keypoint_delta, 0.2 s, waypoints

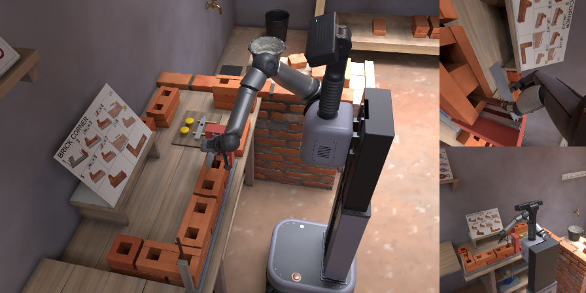R -108 1115 1039, 10 86 51, -97 -3 23, 12, tips 12 23 104, 12 56 105, 6 37 53, -8 36 46. Base. Camera 1344, -5 72 69, 100 7 0

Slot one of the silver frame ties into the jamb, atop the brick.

R500535499489501504511501498t501510498i502490497m500500500r500500500 B500500500
